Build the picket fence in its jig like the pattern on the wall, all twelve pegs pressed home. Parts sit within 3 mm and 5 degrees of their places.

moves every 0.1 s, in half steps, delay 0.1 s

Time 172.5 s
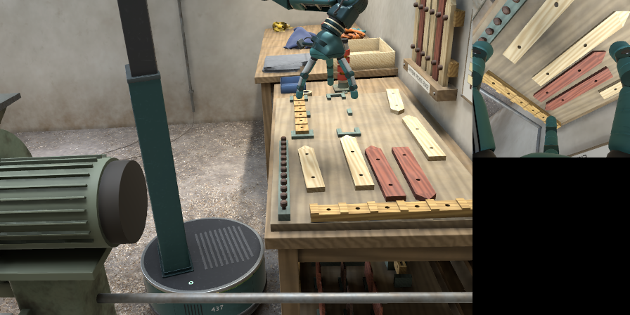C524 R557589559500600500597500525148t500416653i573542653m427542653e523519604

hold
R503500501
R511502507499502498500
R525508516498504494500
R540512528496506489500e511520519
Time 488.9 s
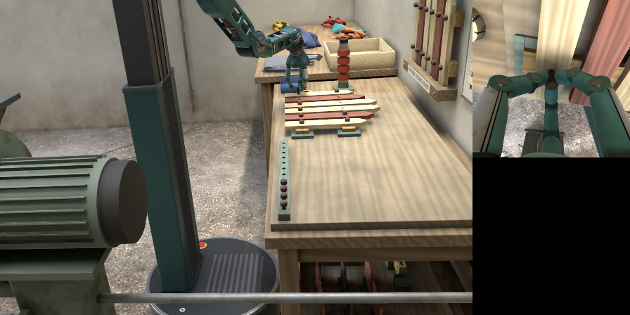C524 R555633719500600501457500410011t500487651i512507651m488507652e507570651

R500518500t500522487i470484477m530483477
Rt500508496i489494494m511494494
R500504500t500499500i500500501m500500501
Rt500499500i501500500m499500500
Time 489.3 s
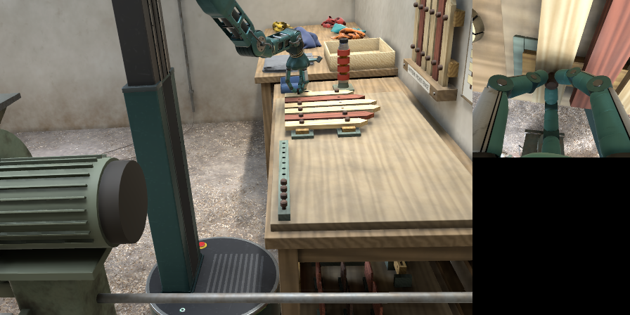C524 R555635719500600501457501410012t500486651i513507652m487508652e507570652

R499502498t500499500i501501500m499501500
R497484497t500498499i501501499m499501499
R495466493t500495499i504502499m496502499
R491462482t500494500i505503500m496502500
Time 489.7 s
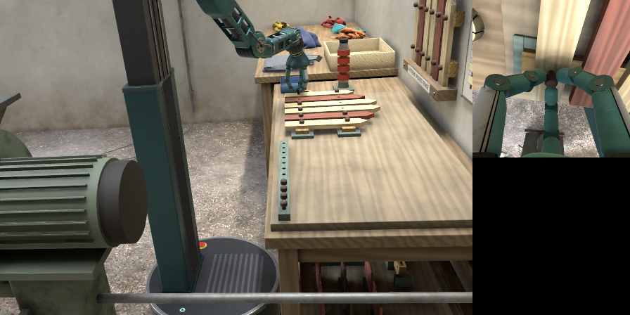C524 R555633719500600501457500410017t500483651i515508652m485509652e506571651

R487476471t500496501
R489498476
R495516491t500499501
R500528500
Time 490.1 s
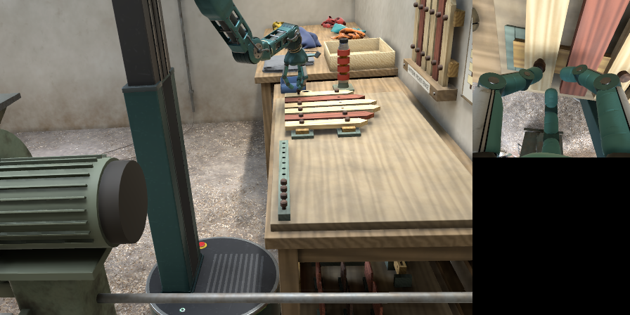C524 R552630714500600501457501410027t500478652i519511652m482511652e504575647

R500534500
R497542497
R495546493
R499532496t500496502
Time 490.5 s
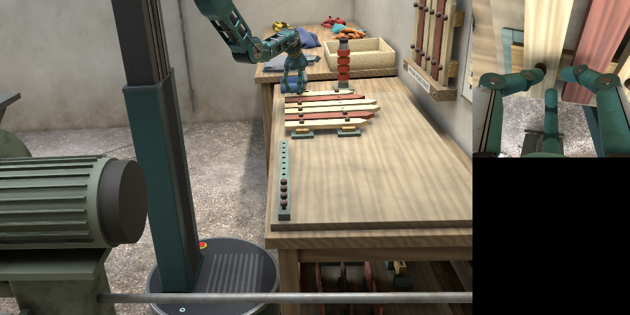C524 R553634715501600502457502410025t500481650i519511652m482511652e504575647

Rt500494504
Rt500492505
hold
R495524491t500490505
R495506491t500489506
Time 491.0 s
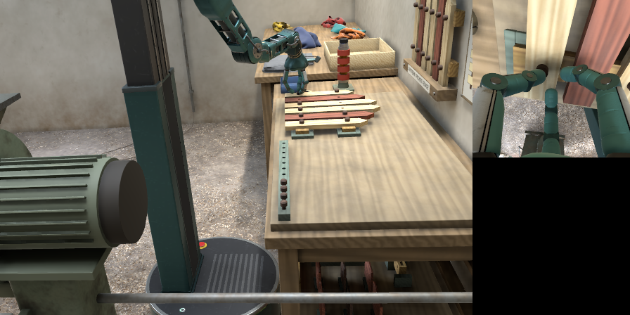C524 R553634716501600503457503410024t500482650i519511652m482511652e504575647

R495488487t500488506
R492476462494506502500
R489470431498512501500t500496501
R484474399498516501500t500504497
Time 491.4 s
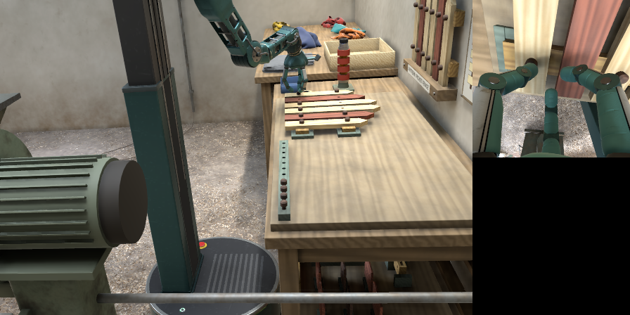C524 R552631710500600500455500411032t500471656i519511652m482511652e502577644

R481480379498518501500t500506497
R482488372498520501500t500505497
R482494372498522501500t500503499
R481496375498522501500
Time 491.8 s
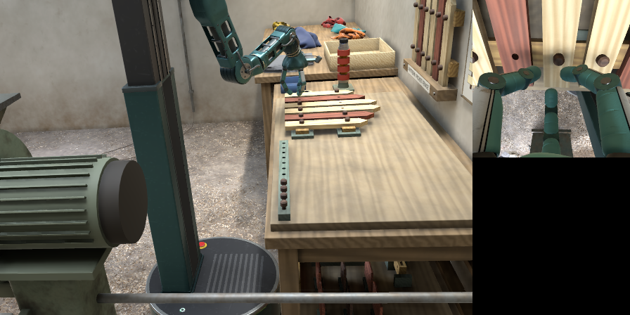C524 R548627684500600501443501418028t500477652i519511652m482511652e493586628

R479496374498522501500
R478498372498524501500
R478500372498524501500
R479500374500524500500
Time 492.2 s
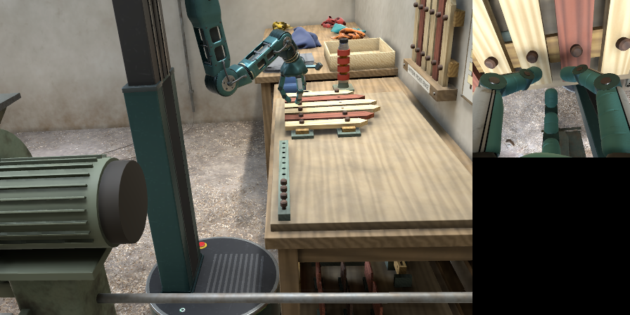C524 R544626657500600501429500429027t500478652i519511652m482511652e480591613

R479498374500522500500
R477498374498522501500
R477498374498524501500
R479498374498524501500
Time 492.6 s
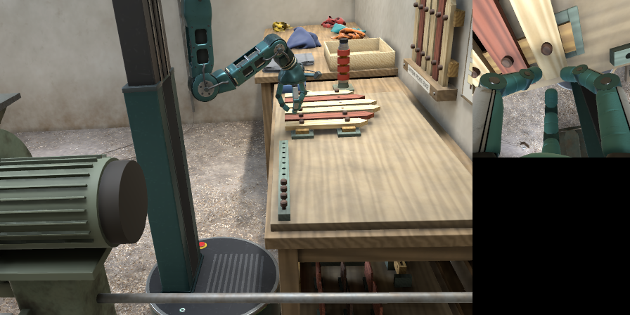C524 R539626630500600501418501442027t500478652i519511652m482511652e466591605

R481498373496524501500
R481498373496524501500
R479498374498524501500
R479498374498524501500
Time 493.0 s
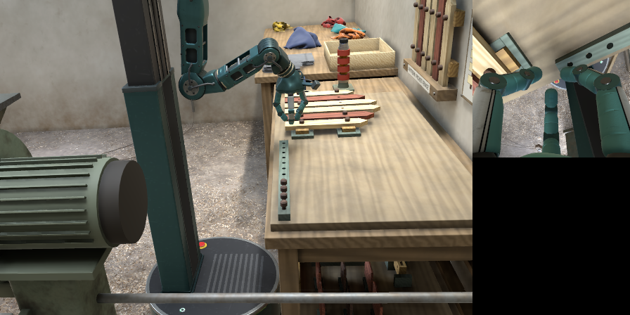C524 R534625603500600501409500458027t500478652i519511652m482511652e459590610

R480498371497526499500
R478498372497526499500
R478498372498524501500
R478498372499524503500
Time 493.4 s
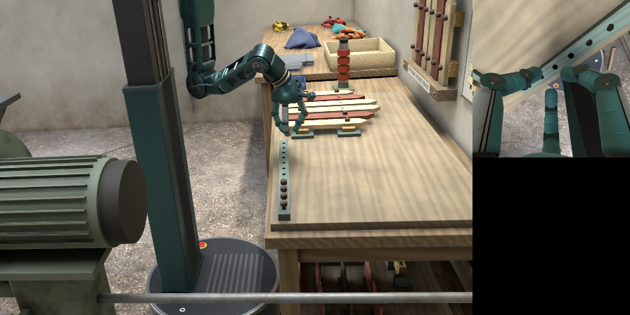C524 R530624576501600501403501476027t500478652i519511652m482511652e465591613

R477496370498524501500
R477496370498524501500
R476496372498524501500
R478496378498522501500
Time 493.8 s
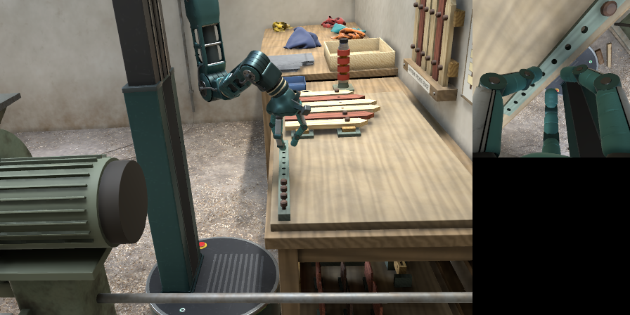C524 R525624548500600501400501493027t500478652i519511652m482511652e475591602

R480496388498520501500
R484496412498516501500
R490498438498512501500
R494498468
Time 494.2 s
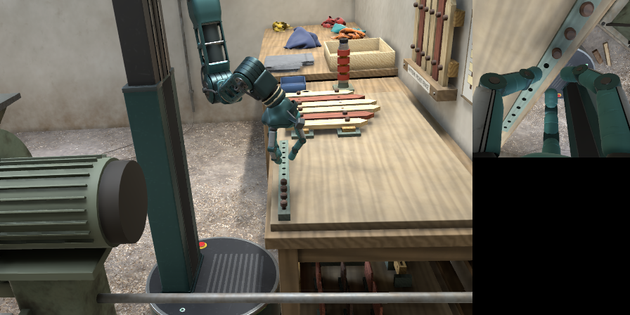C524 R521623527500600501400500507027t500478652i519511652m482511652e480588586

R498498490498502501500
hold
hold
hold
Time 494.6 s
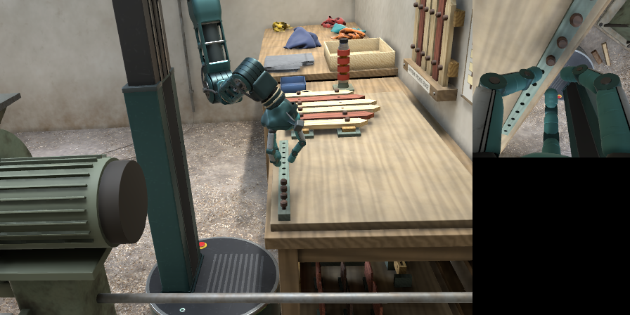C524 R520623524500600501400500509027t500478652i519511652m482511652e481588583

R500502500
R500512500e500510500
R500526500e500528500
R501538502e500540500
R500542500e500542500
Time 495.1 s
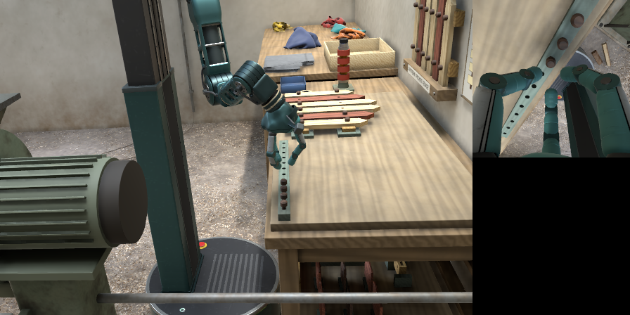C524 R520626524500600500400500509027t500478652i519511652m482511652e481590584

R500536500e500538500
R500520500e500522500
hold
hold
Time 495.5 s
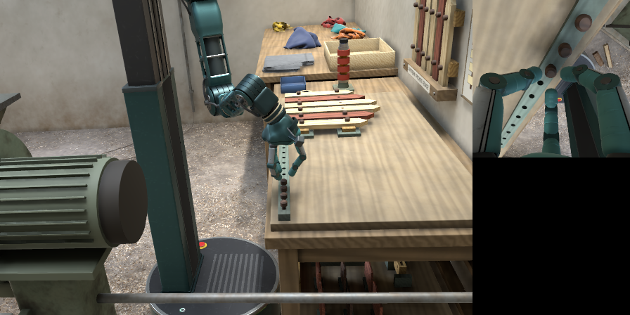C524 R520633524500600500400500509027t500478652i519511652m482511652e481598584

R500500500
hold
hold
R500512500
R501530502500502500500
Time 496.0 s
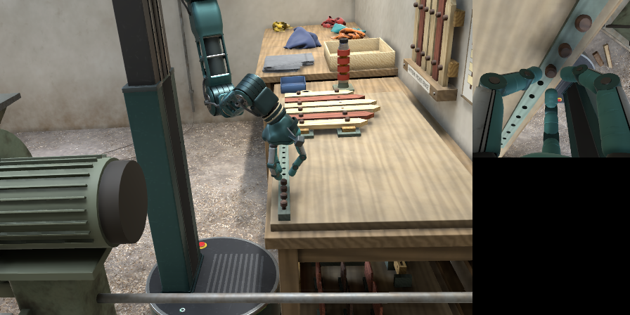C524 R520633524500600500400500509027t500478652i519511652m482511652e481598584

R501532502
R500524500t500501500
R500512500t500507500i495497500m504498500
R500504500t500505500i491495500
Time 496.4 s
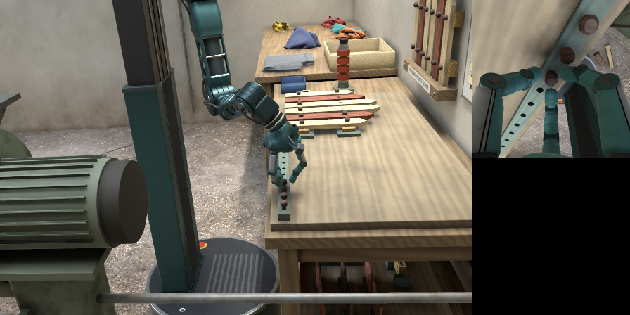C524 R521638524500600501400500509027t500478652i519511652m482511652e480598585

Rt500505500i495497500m504498500
Rt500505500i496498500m504498500
R500500500i499500500m504498500
Rt500508496i489493494m511494494
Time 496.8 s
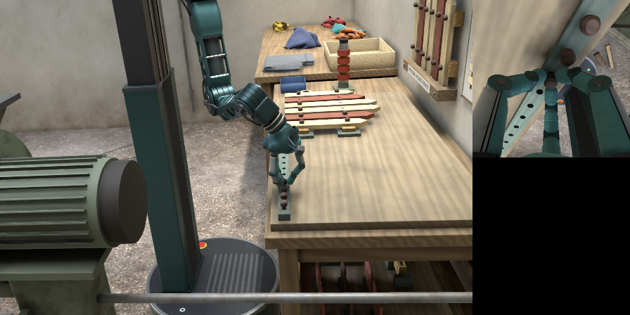C524 R521639524500600500400500510016t500484653i514508653m485509653e480598585

Rt500519488i474485481m525486482
Rt500526482i467481472m533481472
R500484500t500524484i468482474m531482475
R500458500t500526483i466481471m534481472
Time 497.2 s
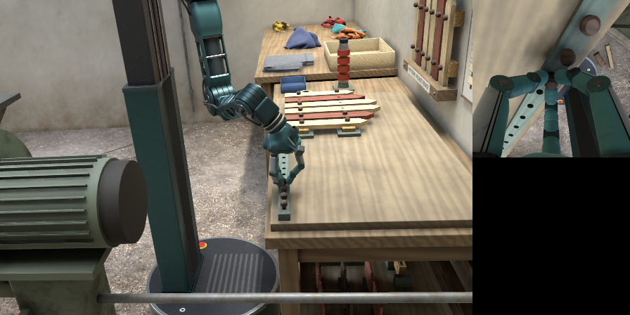C524 R521639524500600500400500510011t500487651i512507651m487508652e480598585

R507440514498496501500t500527481i464479467m536480468
R516434537500494500500t500528481
R528446571500488500500
R541462598500484500500m537480467
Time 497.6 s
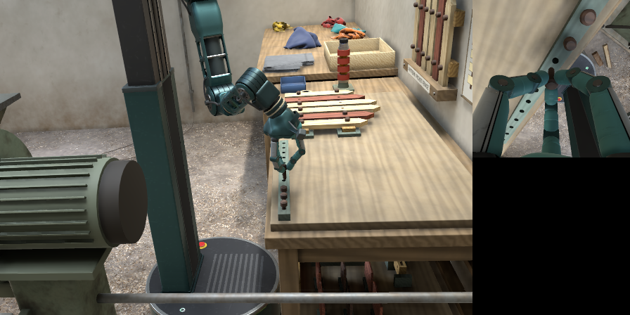C524 R522628528500600500400500507011t500488651i512507651m487508651e481598585

R549478614501480502500
R550490618503480501500
R550498618502480499500
R549500616502480499500
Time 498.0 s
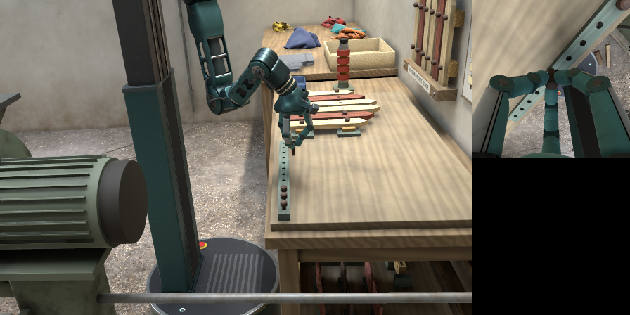C524 R532622551499600499400499493011t500488651i512507651m487507651e481600595

R550500618502480499500
R550500618502480499500
R552502617502478499500
R552502617502478499500t500527481i463480467m537480467
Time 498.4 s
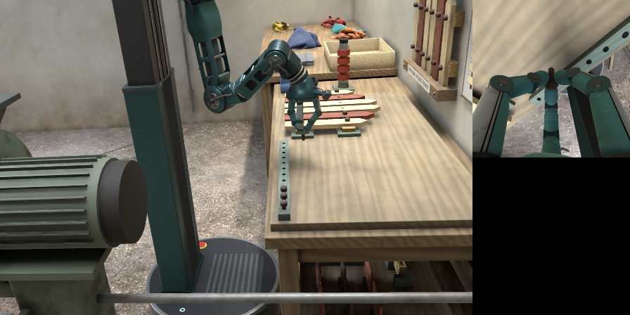C524 R542622576499600499402499479011t500488651i512507651m487507651e479601602

R552500617502480499500i463480467m537480467
R550500618502480499500i463480467m537480467
R550500618502480499500i463480466m537480466
R552500617501480497500t500528481i463480466m538480466
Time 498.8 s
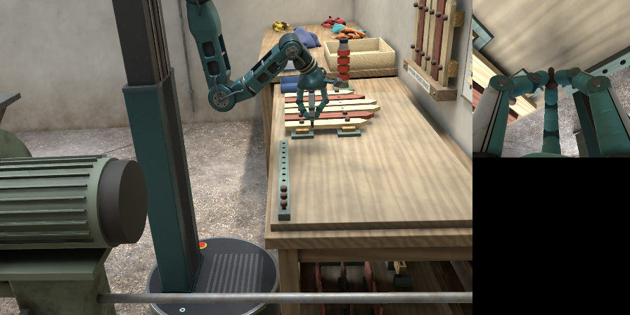C524 R553622602499600499407499463010t500488651i512507651m487507651e483601605

R552500617501480497500i463480466m538480466
R552500617502480499500i463480466m538480466
R552500617502480499500i463480466m538480466
R553500619502478499500i463480466m538480466
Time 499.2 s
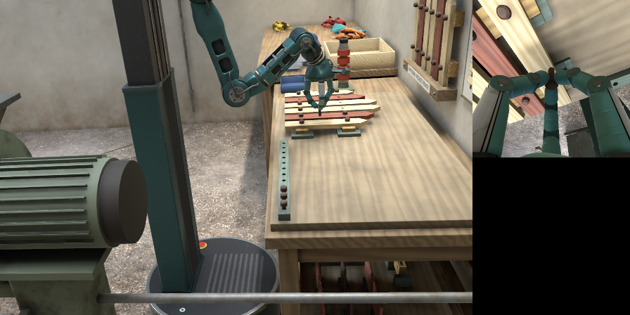C524 R563622627500600499413499450010t500488651i512507651m487507651e493599610

R552500617502478499500i463480466m538481466
R552500617502480499500i463480466m538481466
R552500617502480499500t500527481i463480466m538481466
R552500617502480499500i463480466m538481466
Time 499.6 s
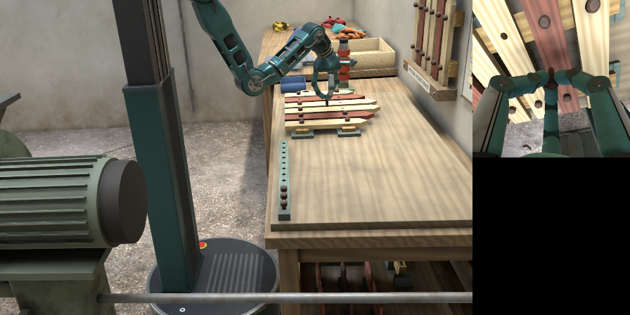C524 R574622653499600499422499437010t500488651i512507651m487507651e505593620

R553500615502480499500i462480466m538481466
R554500617502480499500i462480466m538481466
R551502613504480499500i462480466m538481466
R548504606503480497500i462480466m538481465
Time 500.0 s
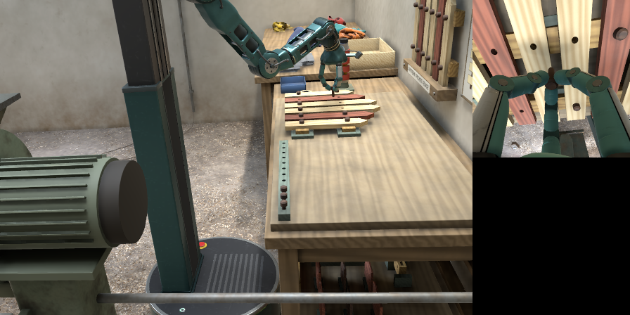C524 R585622678499600499433498426010t500488651i511507651m487507651e518582634

R540510583501484497500i462480466m538481465
R527516556502490499500i462480465m538481465
R516514526i462481466m538481466
R508506505i462481466m538481466
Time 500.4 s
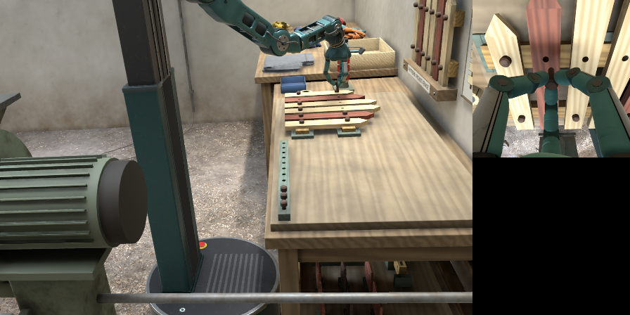C524 R592625697499600499442499419010t500488651i511507651m487507651e528568646

Ri462481465m538481465
Ri462481465m538481465
Ri462481465m538481465
Ri462481465m538481465
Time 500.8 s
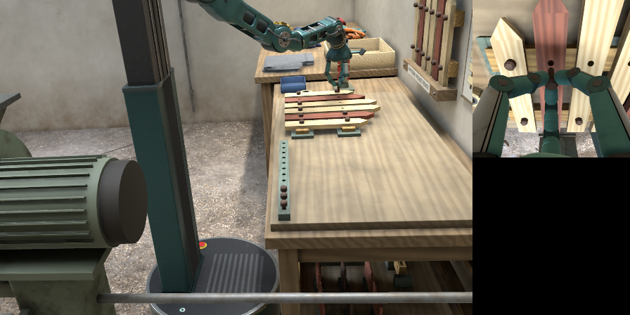C524 R593625698500600500442500419010t500488651i511507651m487507651e529567646

R500504500i462481465m539482465
R500518500499500498500i462481465m539482465
R501530502i462481465m539482465
R500532500i462481465m539482465
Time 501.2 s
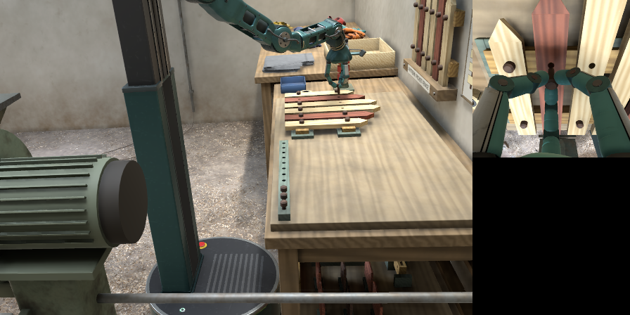C524 R593628698500600500442500419010t500488651i511507651m487507651e528567646

R500528500i462481465m539482465
R500526500i462481465m539482465
R500522500i462481465m539482465
R499518498i462481465m539482465
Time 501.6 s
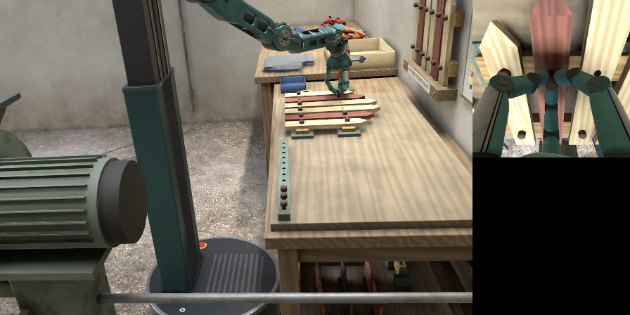C524 R593633698500600500442500419010t500488651i511507651m487507651e529566647

R500516500t500519489i472486480m528487480
Rt500505498i493496497m508497497
R500506500t500499500i501500500m499500500
Rt500499500
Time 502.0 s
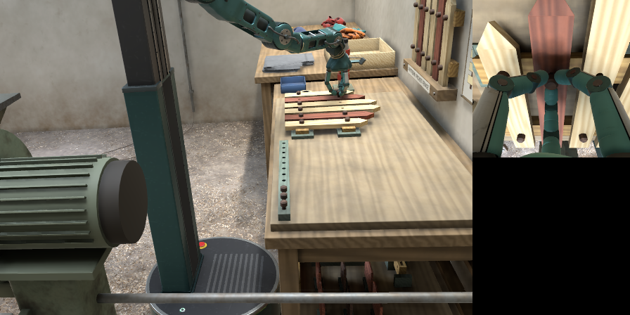C524 R593635698501600500442500419012t500486651i512507652m486508652e530565647

R499500498t500499499i501501499m499501499
R497480497t500498500i501501500m499501500
R493464492t500495500i504502500m497502500
R485464482t500494501i505503501m496502501
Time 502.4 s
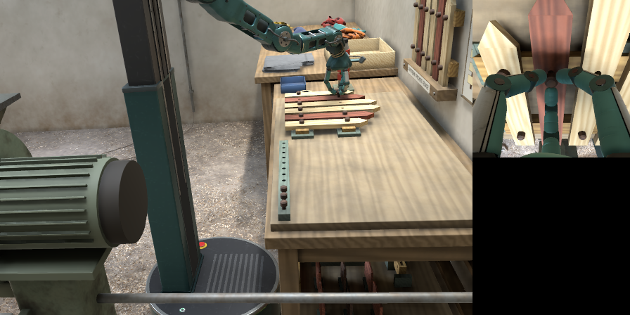C524 R593633698500600500442500419017t500484651i514508651m484509651e529566646

R482480475
R487502481
R495520493
R500530500
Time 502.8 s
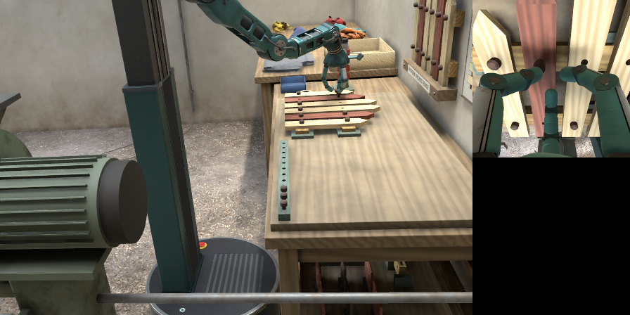C524 R590630694501600500442500419027t500478652i519511652m481511652e525573643

R500534500
R496542495t500497502
R496544495t500495503
hold
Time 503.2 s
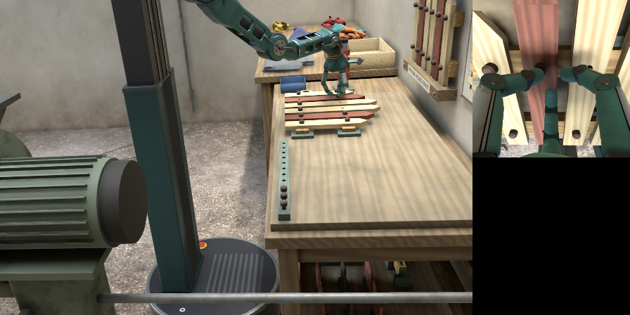C524 R591634695502600501442502419025t500482650i519511652m481511652e525573643

Rt500493504
R495528493t500491504
Rt500489505
Rt500488505
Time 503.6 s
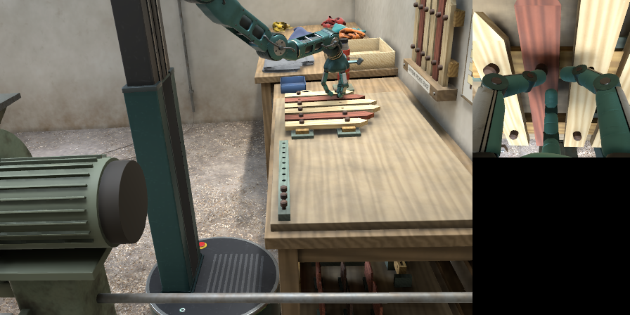C524 R591634695502600502442503419024t500483650i519511652m481511652e525573643

Rt500487506
Rt500487506
Rt500486506
R494522496t500486506
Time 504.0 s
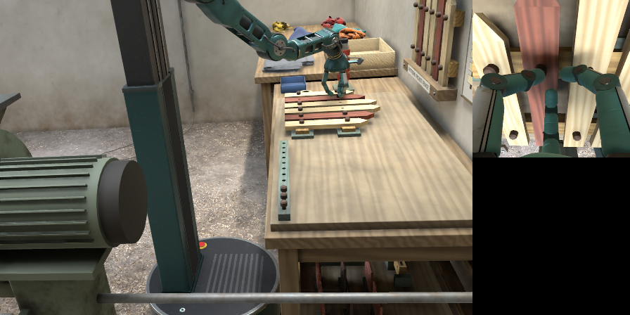C524 R591634694503600502442503419025t500481651i519511652m481511652e525573643

R495504498t500485506
R494486489
R485476465497506503500t500488504
R472472431498512501500t500503499
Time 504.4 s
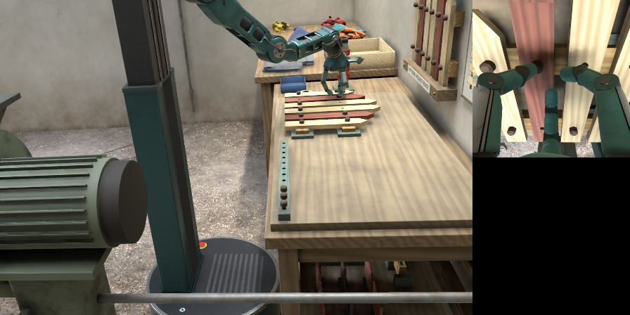C524 R590632692501600500442501419034t500468656i519511652m481511652e524574642

R459480402500516500500t500509496
R452488383500518500500t500510496
R451496380499520503500
R453500379499522503500
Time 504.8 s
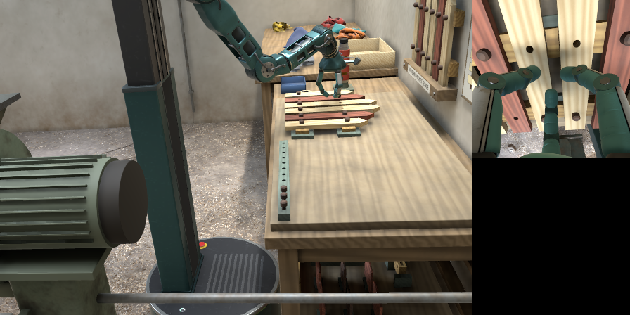C524 R581628671501600501432501427028t500476653i519511652m481511652e514587630

R454502381498522501500
R451502380498520501500
R451500380499520503500
R451500380499520503500
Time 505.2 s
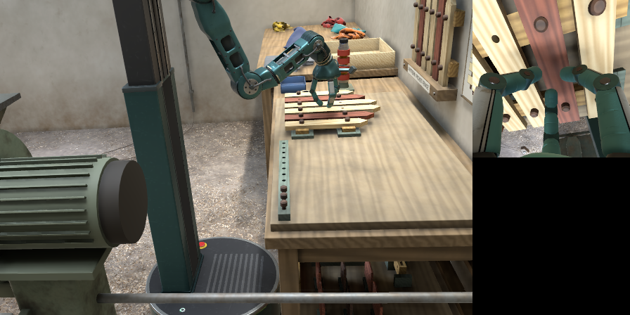C524 R571628645501600501421501438028t500478652i519511652m481511652e500596617

R453502379498520501500
R454502381498520501500
R453502379498520501500
R451500380498520501500
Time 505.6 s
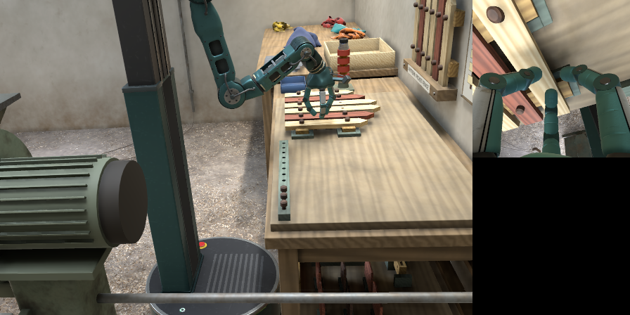C524 R561628619501600500413501451028t500478652i519511652m481511652e487600608

R451500380498520501500
R453502379498520501500
R453502379498520501500
R453500379498520501500
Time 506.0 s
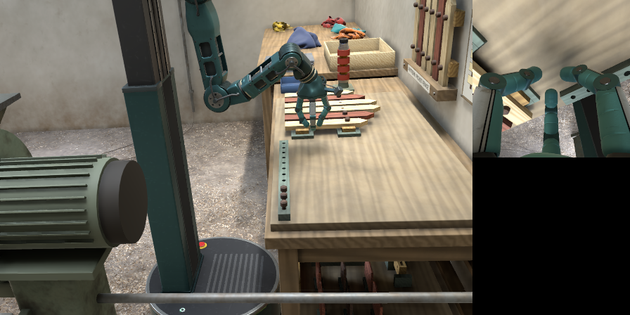C524 R550628593501600500407501464028t500478652i519511652m481511652e478601605

R453502379499520503500
R453502379499520503500
R453500379498520501500
R455500378498520501500
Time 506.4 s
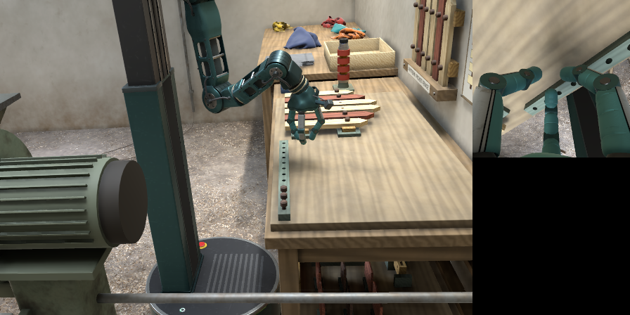C524 R540628567500600500402501479028t500478652i519511652m481511652e478601602

R455500378498520501500
R453500379498520501500
R453502379498520501500
R453504379498520501500
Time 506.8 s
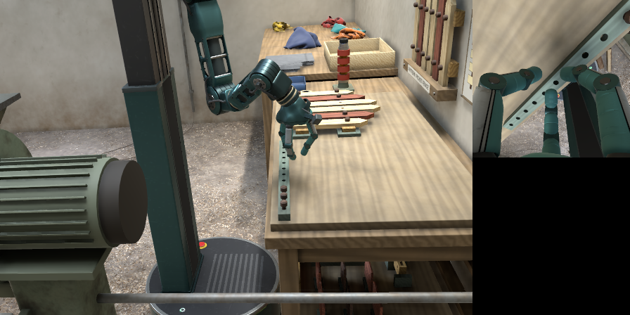C524 R530628541501600500400501494028t500478652i519511652m481511652e481600593

R456506386498518501500
R461510399498516501500
R471518428498512501500
R483522459498508501500
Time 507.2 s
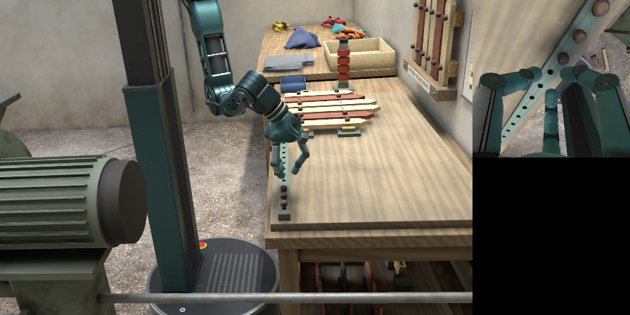C524 R521630518501600500400501506028t500478652i519511652m481511652e482596579

R494514483
hold
hold
R501518502501500502500
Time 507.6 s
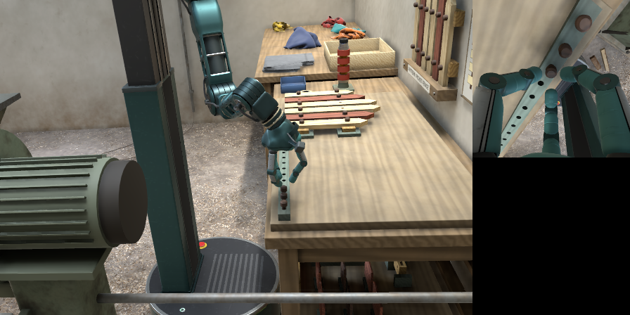C524 R520633515500600500400500509028t500478652i519511652m481511652e482595576

R500534500
R501532502
R501520502t500503500i498499500m502499500
Rt500508500i496498500m507496500
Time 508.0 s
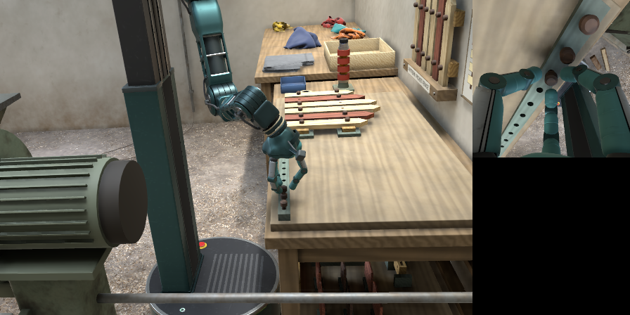C524 R520638515499600500400499509027t500478652i519511652m481511652e482595577

R500502500t500505500m504498500
Rt500505500i496498500m504497500
Rt500504500i496498500m504498500
Ri496498500
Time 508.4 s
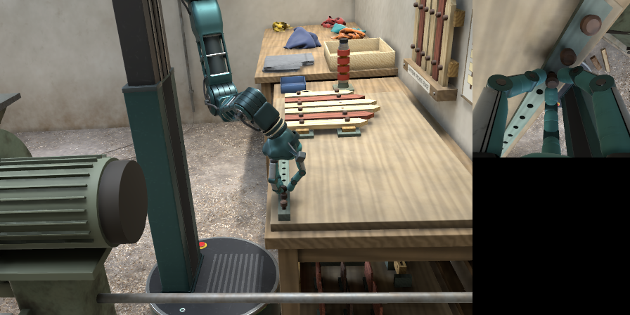C524 R520639515500600500400500509016t500484653i515509653m486508653e482596578

Rt500506497i492495496m508495496
Rt500517489i477487484m522487484
R500496500t500525483i468482474m531482474
R500476500t500522486i471483477m529484477
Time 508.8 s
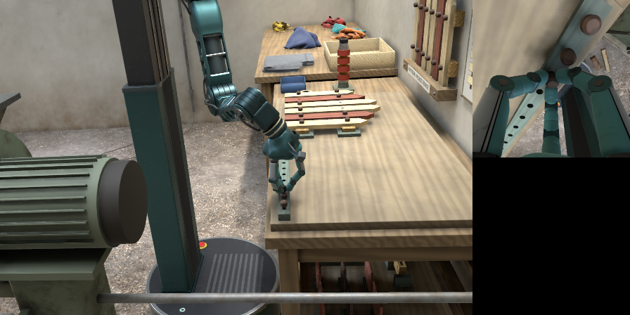C524 R520639515500600500400500509012t500487651i513508652m488507652e482596578

R501452504t500525484i468481473m532482473
R504438522500496500500t500527482i465480469m534480470
R510436550500492500500i464479468m535480469
R517450585500484500500
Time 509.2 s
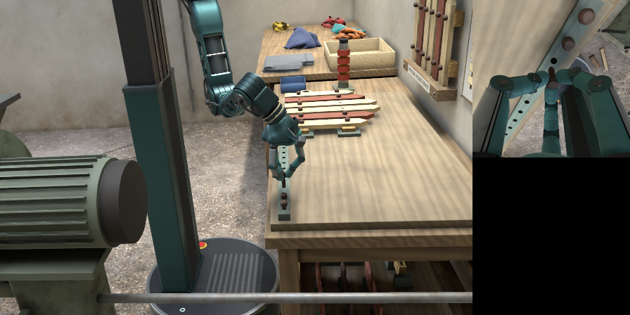C524 R520629518500600500400500507011t500488651i513508652m488507651e482595577

R522468611500480500500
R523484624503476501500
R523492626503476501500
R524498628502476499500
